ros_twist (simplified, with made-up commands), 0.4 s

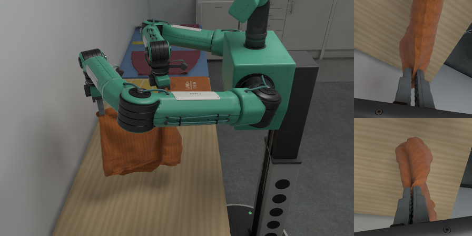R 404 26 1254, 0 0 -100, -29 96 0, 3. L 632 95 1253, 1 0 -100, -30 95 -1, 6. Base. Camera 302 1088 1896, 3 -82 -57, -100 -2 -3

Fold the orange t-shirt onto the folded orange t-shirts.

right_twist: {linear: {x: 0.042, y: -0.099, z: 0.003}, angular: {x: 0.01, y: 0.00, z: 0.49}}
right_gripper: {position: 0.000}
left_twist: {linear: {x: -0.006, y: 0.008, z: 0.003}, angular: {x: 0.00, y: 0.00, z: 0.49}}
left_gripper: {position: 0.007}
cmd_vel: {linear: {x: 0.000, y: 0.000}, angular: {z: 0.000}}
